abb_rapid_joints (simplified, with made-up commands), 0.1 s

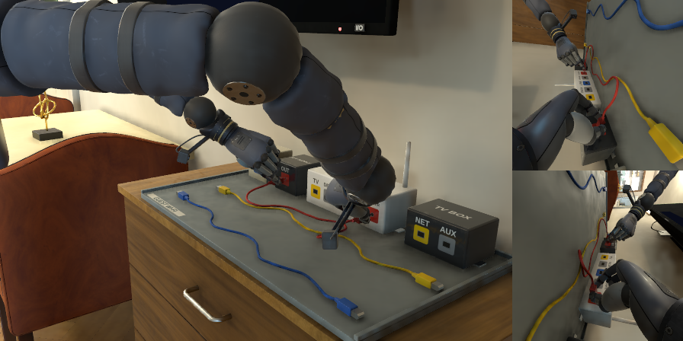R joints 93 55 -132 76 24 29 3, 652 -321 902, 76 8 -65, -2 100 9, 0, tips 18 40 124, 17 64 125, 6 45 63, -10 43 56, -22 42 51. L joints 89 14 -121 74 59 -4 -15, 668 -50 900, 68 -11 -72, 10 99 -6, 2, tips 14 -34 124, 16 -59 126, 7 -45 63, -10 -43 56, -22 -41 51. Torso joints 716. Base. Camera -27 -876 1247, 59 75 -29, 79 -61 0
T_ROB_R: MoveAbsJ [93.2,55.2,-132.1,75.9,24.0,29.1,3.3], v10, fine, tool0;
T_ROB_R: g_MoveTo 0.0;
T_ROB_R: Set_thumb [17.6,40.1,123.8];
T_ROB_R: Set_index [17.1,63.6,124.8];
T_ROB_R: Set_middle [6.1,45.3,62.8];
T_ROB_R: Set_ring [-10.1,43.4,55.5];
T_ROB_R: Set_little [-22.1,42.0,51.0];
T_ROB_L: MoveAbsJ [88.7,14.3,-121.0,73.5,59.5,-3.5,-14.7], v10, fine, tool0;
T_ROB_L: g_MoveTo 2.3;
T_ROB_L: Set_thumb [14.4,-34.4,124.2];
T_ROB_L: Set_index [15.6,-58.9,125.6];
T_ROB_L: Set_middle [6.7,-44.6,63.1];
T_ROB_L: Set_ring [-10.1,-43.0,55.6];
T_ROB_L: Set_little [-21.9,-41.4,51.1];
Set_torso [716.3];
Set_base [0.0,0.0,0.0];

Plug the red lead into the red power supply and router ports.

T_ROB_R: MoveAbsJ [93.0,55.0,-132.0,75.6,24.1,29.3,3.3], v20, fine, tool0;
T_ROB_R: Set_thumb [22.0,68.4,109.6];
T_ROB_R: Set_index [20.5,35.9,113.1];
T_ROB_R: Set_middle [6.1,44.6,62.6];
T_ROB_R: Set_ring [-10.2,43.7,55.3];
T_ROB_R: Set_little [-21.4,41.2,50.9];
T_ROB_L: MoveAbsJ [89.2,13.5,-122.3,72.3,62.5,-2.4,-16.6], v60, fine, tool0;
T_ROB_L: g_MoveTo 0.0;
T_ROB_L: Set_thumb [17.0,-49.4,119.3];
T_ROB_L: Set_index [18.7,-44.9,120.6];
T_ROB_L: Set_ring [-10.3,-43.3,55.3];
T_ROB_L: Set_little [-21.5,-41.3,51.1];
Set_torso [717.3];
